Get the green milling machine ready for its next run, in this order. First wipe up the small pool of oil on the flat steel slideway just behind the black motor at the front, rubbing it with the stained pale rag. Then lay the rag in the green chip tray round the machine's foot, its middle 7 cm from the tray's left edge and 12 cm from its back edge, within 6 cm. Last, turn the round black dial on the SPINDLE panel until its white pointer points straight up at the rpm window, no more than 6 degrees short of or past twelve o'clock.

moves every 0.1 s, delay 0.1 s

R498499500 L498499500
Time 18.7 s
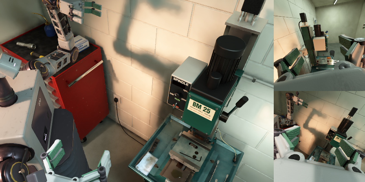C545 R464621317526516595597494475112e430709250 L446612476587507451453482414112e387705531

L502504498
L507513494501501501497
L514523490502501501500
L520531487503502502495
L523537484504503503500
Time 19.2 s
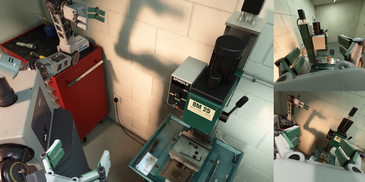C545 R464621317526516595597494475112e430709250 L451620473586509450452484414107e388709529

L525541483504504503497
L526543483504505502500
L526543483504507502500
L526544482504507503500
L526544482504505503495
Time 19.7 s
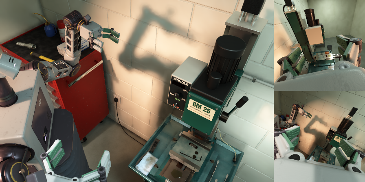C545 R464621317526516595597494475112e430709250 L466643464580517443444487418103e388724521

L524544481504504503500e494518488
L523544481504503503500e494516489
L522544480504502503500
L521544479504502503495
L520545479504501502500
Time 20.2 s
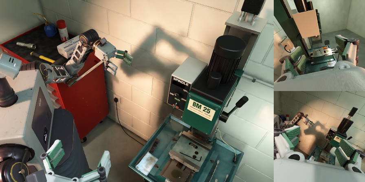C545 R464621317526516595597494475112e430709250 L480667453575526439440490421096e384733515

L519546479505500502497
L517545478505498503500
L516545477504497503500e499508492
L515546476504497503500e501511489
L514546476504498503495e502510488
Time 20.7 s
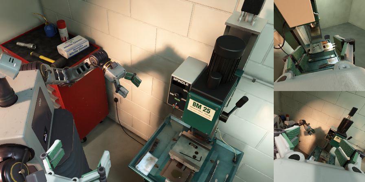C545 R464621317526516595597494475112e430709250 L491693441575534443441493419090e381738511

L513545476504499503500e504510488
L512546475504501503497e505510487
L511546475504502503500
L510546475504502503500
L509546475504502504497
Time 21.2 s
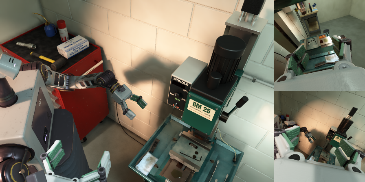C545 R464621317526516595597494475112e430709250 L498718427572543445441496420083e382744504

L509547474505502504495
L509546474505502503500
L509546474504502503497
L509546475504502503500
L509547476504501503500
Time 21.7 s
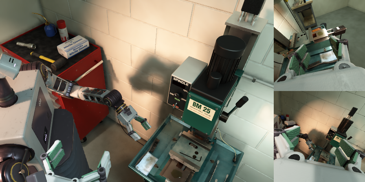C545 R464621317526516595597494475112e430709250 L504744412566551446437498422074e385750495

L509548479503501502500
L509550481502501502500
L509550485502501502500
L508549488502500501497
L507545491
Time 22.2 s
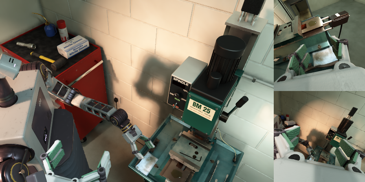C545 R464621317526516595597494475112e430709250 L509771401563557447435500424074e388754486

L506539494
L505527498500500500500
L502518500
L501509501
L500503501
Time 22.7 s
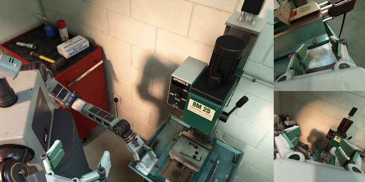C545 R464621317526516595597494475112e430709250 L512788398563557447435500424071e389756481

hold
hold
hold
hold
L499497501
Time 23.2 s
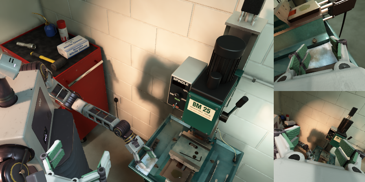C545 R464621317526516595597494475112e430709250 L512788398563557447436500424071e389756480

L498497502
L498497502
hold
hold
hold
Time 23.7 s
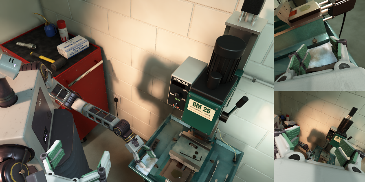C545 R464621317526516595597494475112e430709250 L512788398563557447436500424071e389756481

L500500500
L501503500
L501506501
L501507501
L500506501
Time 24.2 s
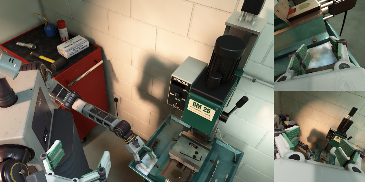C545 R464621317526516595597494475112e430709250 L512790398563557447436500424071e389756480

L500505500
L499506501
hold
L498505501500500501490
L497504502500500501490
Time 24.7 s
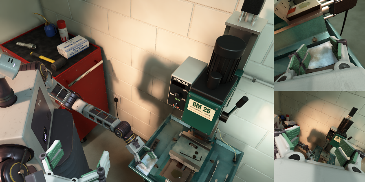C545 R463621317526516595597494475112e430709250 L513790398563556447436500423072e389756480

L497504502501500501490
L497504501501500501490
L497503501500500501490
L498504501500500501490
L498504501501500501490
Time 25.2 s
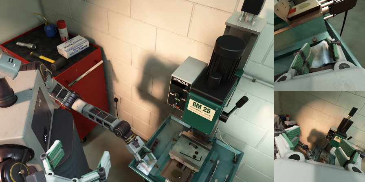C545 R464621317526516595597494475112e430709250 L513790398563556447436500423051e389756480

L498504501501500501490
L498504501500500501490
L498505501500500501490
L498505501501500501490
L498505501501500501490
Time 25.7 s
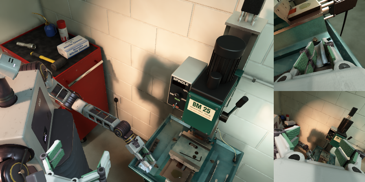C545 R464621317526516595597494475112e430709250 L513790398564556447436501423025e389756480

L498505501500500501490
L498504501500500501491
L498504501501500501493
L498504501501500501495
hold
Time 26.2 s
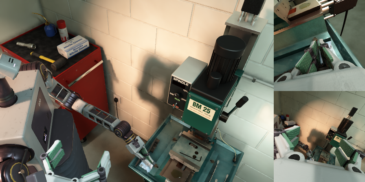C545 R464621317526516595597494475112e430709250 L513790398564556447436501423006e389756480

L499496501500500500500
L498488501500500501500
L498477501
R498498501 L499464501501501501500
L500453500501501501500
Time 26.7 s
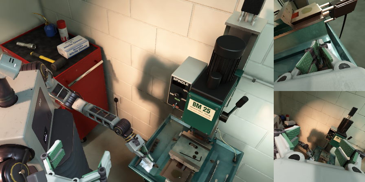C545 R464621317525516595597494475112e430709250 L513784399563557447436500423004e389756481

L503448498
L510449494500501501500
L519454486
L528463479501501501500
L535476474501500501500
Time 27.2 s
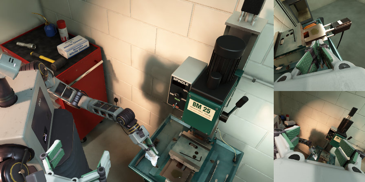C545 R464621317526516595597494475112e430709250 L519759394561559447434500424004e400753480

L539486471
L540494469500500500500
L539500470
L535508475501500500500
L528516480
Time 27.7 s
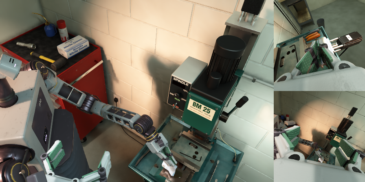C545 R464621317526516595597494475112e430709250 L540755378560561447434499425004e422746464

L517524487500500500500
L507528494
L501525500
L499517502
hold
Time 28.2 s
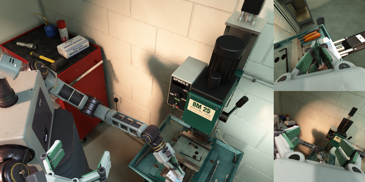C545 R464621317526516595597494475112e430709250 L548767373559561447434499425004e427743456

L498506502
hold
hold
L500506501
L503505498
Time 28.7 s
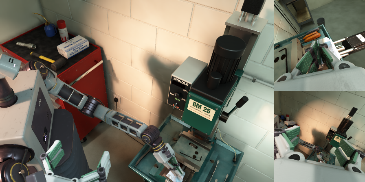C545 R464621317526516595597494475112e430709250 L548767373560560447434500425004e427743456

L506505498
L509505503
L506505510
L494504516
L483504516
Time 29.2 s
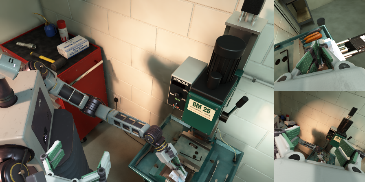C545 R464621317526516595597494475112e430709250 L551767374559560447434499425004e429741455

L479504508
L483505497
L494505486
L506505482
L516505486
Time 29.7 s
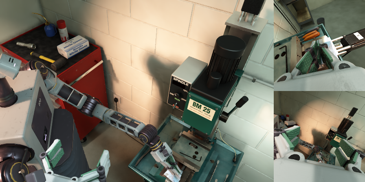C545 R463621317526516595597494475112e430709250 L545767373560560447434500425004e425745458

L520505496
L514505509
L504505518
L491504522
L482504518
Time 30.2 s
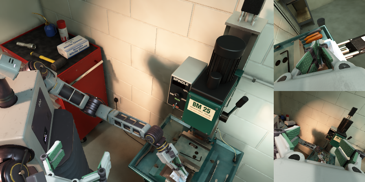C545 R464621317526516595597494475112e430709250 L551767374560560447434499425004e430741455

L479504508
L484504497
L496504486
L508505482
L518505487
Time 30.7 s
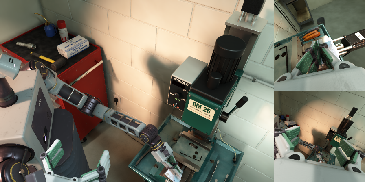C545 R463621317526516595597494475112e430709250 L546767373560561447434500425004e426744458

R500499501 L520505497
L514505509
L504504518
L492504522
L482504518
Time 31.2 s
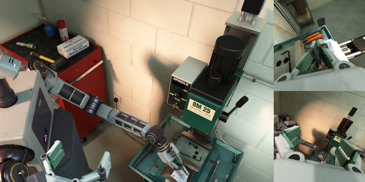C545 R464621317526516595597494475112e430709250 L553767375560560447434499425004e431740455

L479504508
L483504496
L494505486
L506505482
L516505486
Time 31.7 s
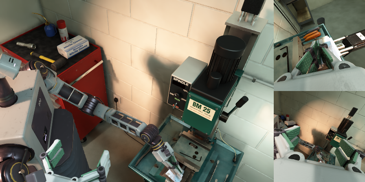C545 R463621317526516595597494475112e430709250 L547767374560560447434500425004e427743458

L519505496
L513505509
L503504518
L490504522
L480504518
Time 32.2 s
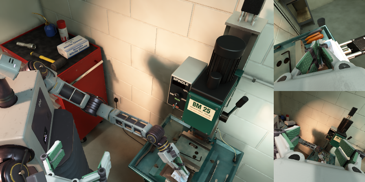C545 R464621317526516595597494475112e430709250 L553767375559560447434499425004e432739455

L477504507
L482504495
L494504486
L506505482
L515505486
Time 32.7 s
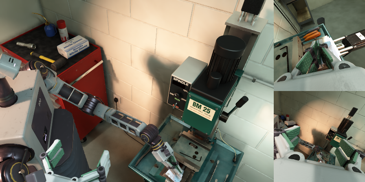C545 R463621317526516595597494475112e430709250 L547767374560561447434500425004e427743459

L517505495
L510505508
L500504516
L487504520
L477504517
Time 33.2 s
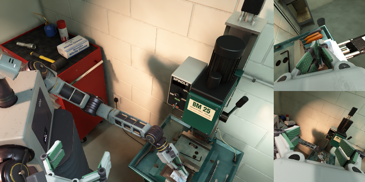C545 R464621317526516595597494475112e430709250 L552767374560560447434500425004e431740456

L475504506
L479504494
L491505484
L503505481
L513505486
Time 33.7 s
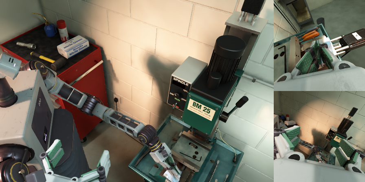C545 R463621317526516595597494475112e430709250 L544767373560560447434500425004e425744459

L516505495
L511505508
L501505517
L489504521
L480504518
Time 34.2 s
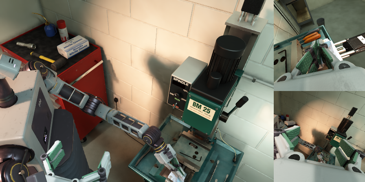C545 R464621317526516595597494475112e430709250 L549767373560560447434499425004e429741457

L478504508
L482504496
L494505485
L503505482
L504505489
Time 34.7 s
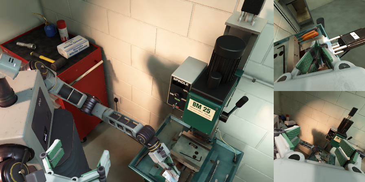C545 R463621317526516595597494475112e430709250 L542767372560560447434500425004e425745460

hold
hold
hold
L501505500
L510505498500499500500
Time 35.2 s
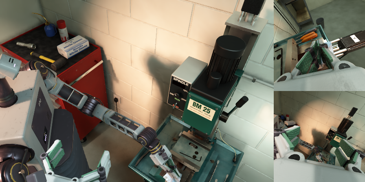C545 R464621317526516595597494475112e430709250 L544767370560560447434500425004e426744457

L516505499
L513505508
L503504517
L490504521
L480505518
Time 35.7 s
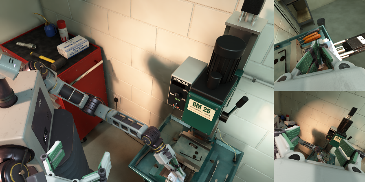C545 R464621317526516595597494475112e430709250 L548767373560560447434500425004e429742457

R497498502 L478505507
L483505496
L496505485
L508505481
L518505485
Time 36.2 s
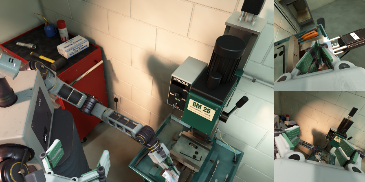C545 R463621317526516595597494475112e430709250 L543767372561560448435500424004e424745460

R500499501 L521505494
L515504507
L504504517
L492504521
L483504517
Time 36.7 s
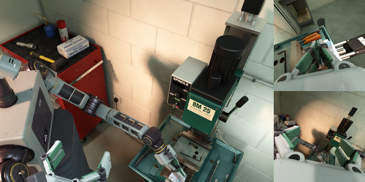C545 R464621317526516595597494475112e430709250 L549767372560560447434500425004e430741456

L480504506
L485504494
L496505485
L508505481
L518505487
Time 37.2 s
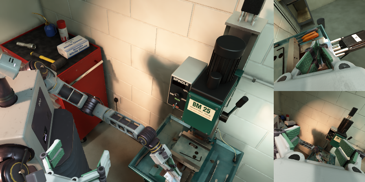C545 R463621317525516595597494475112e430709250 L545767371561560448435500424004e426744459

L521505498
L515505511
L504505520
L491504524
L482505520
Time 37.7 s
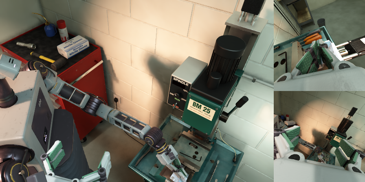C545 R464621317526516595597494475112e430709250 L551767372560560447434500425004e431739455

L480505509
L485505498
L496505488
L508505484
L518505489
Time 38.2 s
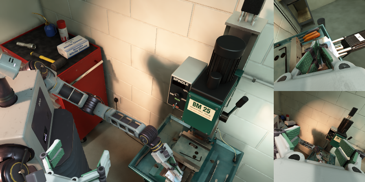C545 R463621317525516595597494475112e430709250 L546767372561560448435500424004e427743459

L521505498
L514505511
L503504520
L489504523
L479505519
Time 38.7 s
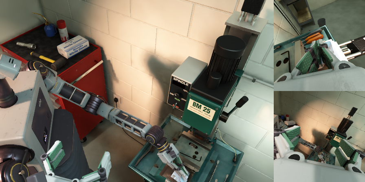C545 R464621317526516595597494475112e430709250 L553767374560560447434500425004e432739457

L476505509
L481505497
L493505487
L505505483
L514505488
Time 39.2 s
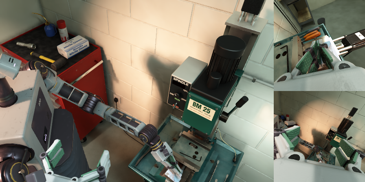C545 R463621317526516595597494475112e430709250 L546767374561560448435500424004e427743461

L517505497
L512504510
L501504519
L488504523
L479504519
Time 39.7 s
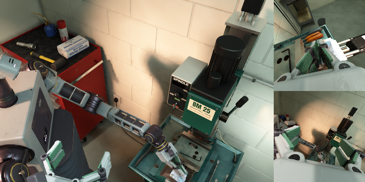C545 R464621317526516595597494475112e430709250 L551767376560560447434500424004e431739459

L476504507
L481505495
L494505484
L506505480
L515505485
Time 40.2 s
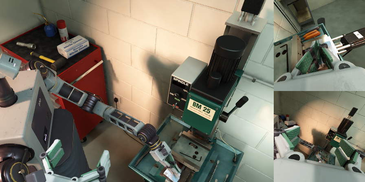C545 R463621317526516595597494475112e430709250 L544767375561560448435500424004e426743462

L518505495
L512505507
L502504516
L489504519
L481504515
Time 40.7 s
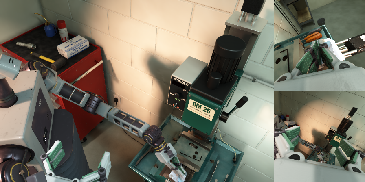C545 R464621317526516595597494475112e430709250 L550767375560560447434500425004e430740459

L480504504
L487505493
L497505488
L503505489
L503505494
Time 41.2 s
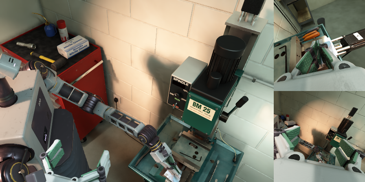C545 R463621317526516595597494475112e430709250 L545767374561560448435500424004e427743461

hold
hold
hold
L498490502
L496479504
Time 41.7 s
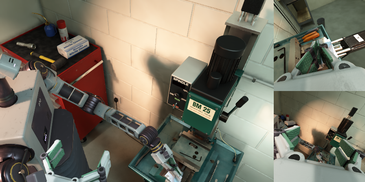C545 R464621317526516595597494475112e430709250 L545767372560560448435500424004e428742460

L491466509
L483462518
L474468529500499500500
L467481539500498500500
L464491544499497500500
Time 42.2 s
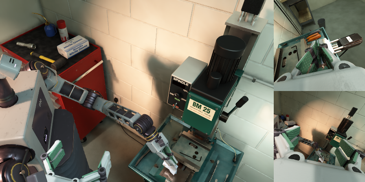C545 R464621317525516595597494475112e430709250 L537751381561561449436500423004e426742468

L466496546499497500500
L473501549500497500500
L482505552500496500500e469502532
L495510554500496500500
L506514553500496500500
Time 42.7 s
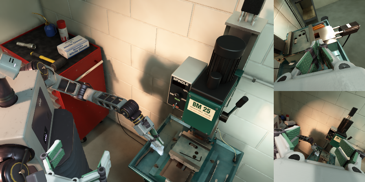C545 R464621317526516595597494475112e430709250 L523751407565560453441500419004e408745488

L517517550500496500500
L524519547500495500500
L528519546500495500500
L528519545500496499500
L527520545500496499500
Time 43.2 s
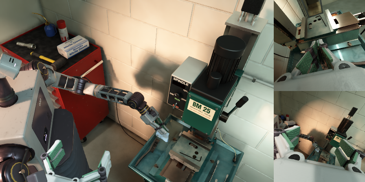C545 R464621317526516595597494475112e430709250 L535761432568560457447500415004e404742497

L525523543500496499500
L522527537500496500500
L517532528500497500500
L511536519
L507536512500499499500
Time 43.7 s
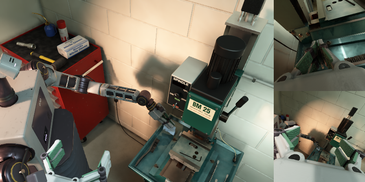C545 R464621317526516595597494475112e430709250 L547776451570559461452499413004e407740497

L504531506
L502524503
L500513501
hold
L497501501501499501500
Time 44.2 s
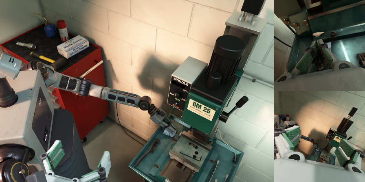C545 R464621317526516595597494475112e430709250 L549789454571558461452500412004e409742493

hold
L498501501
hold
R499499502500500499493 L498501501500501500540
R504503508500502497500 L498501501500501500540
